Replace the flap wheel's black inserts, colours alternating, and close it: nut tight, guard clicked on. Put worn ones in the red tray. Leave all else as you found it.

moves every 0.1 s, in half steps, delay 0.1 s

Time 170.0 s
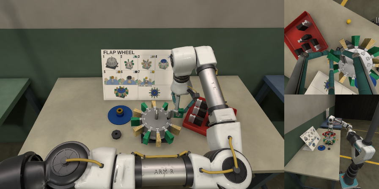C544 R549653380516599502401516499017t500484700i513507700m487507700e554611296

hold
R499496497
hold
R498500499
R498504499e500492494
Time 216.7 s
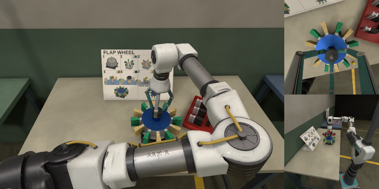C544 R521651379500600500565500424042t500473699i523513699m476514699e550581294

R497496497500640500500t500515496i479491494m520487493
R497496497500640500500e490472498
R497496497500640500500
R497496497500640500500
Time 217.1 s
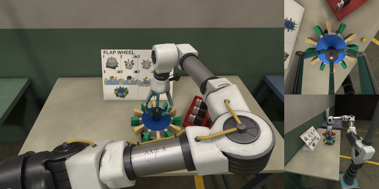C544 R521651379500600500483500401042t500473699i523513699m476514699e548575294

R497496497500640500500
R497496497501640498500e485462500
R497496497501638498500
R497496497500638500500
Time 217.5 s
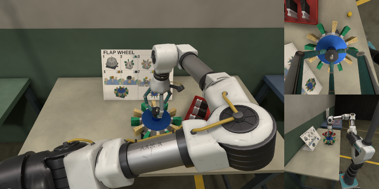C544 R521651379500600500414500449042t500473699i523513699m476514699e545567293

R496496499500640500500
R496496499500640500500
R496496499500640500500
R498496499500640500500e467450508
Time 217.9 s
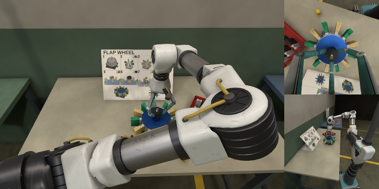C544 R521651379500600500406500533042t500473699i523513699m476514699e540558294

R498496499501632498500
R498496499501590498500
R499496497502544501500i478492493m521487492
R499496497502514501500
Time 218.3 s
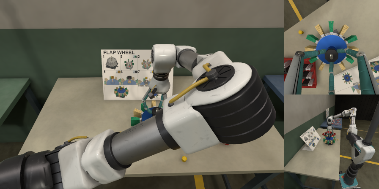C544 R521652379500600499447501585042t500473699i523513699m476513699e533548295

hold
hold
R500496500500496500500t500512497i483494495m517490495
R500496500500486500500t500504499i494498499m506497499
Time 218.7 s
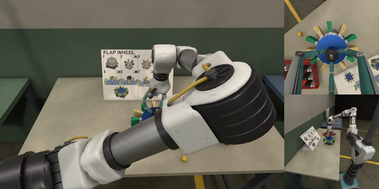C544 R521652379500600500452500588042t500473699i523513699m476513699e533548295

R500496500500446500500t500499500i501500500m500501500
R500496500500404500500t500499500i501500500m499501500
R501498498500374500500t500499500i501501500m499501500e545566494
R499498497500364500500t500499500i501501500m498501500
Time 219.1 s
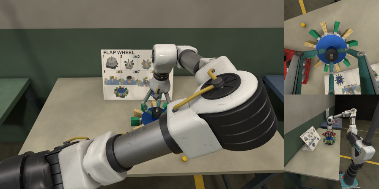C544 R521651379500600500423500564046t500470699i525514699m474514699e536551294

R497498497500362500500t500497500i503502500m497502500
R497498497501362498500t500498500
R499498497501362498500
R499498497500362500500i502500500m499501500e528556507
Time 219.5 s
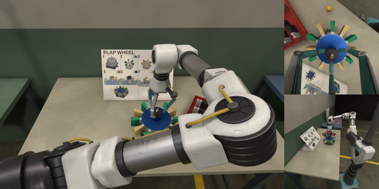C544 R521651379499600500400500493052t500468699i527516699m472516700e542562293

R499498497500362500500t500499500i501500500
R499498497500362500500
R497496497501362498500
R497496497501362498500t500499501
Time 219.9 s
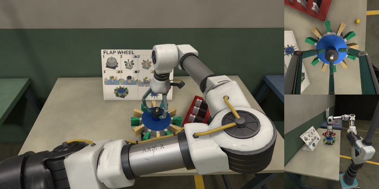C544 R521652379499600500449500414054t500467699i529516699m471517700e547571293

R497496497500362500500e515542506
R499498497500362500500
R498498499500362500500
R499498497500362500500
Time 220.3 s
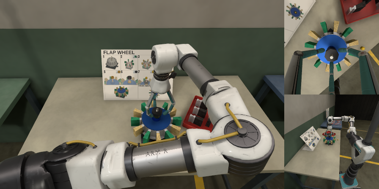C544 R521652379500600500533500406054t500466700i529516699m471517700e549578294

R496496499500362500500
R499496497500362500500e509530506
R499496497500362500500
R499498497500362500500
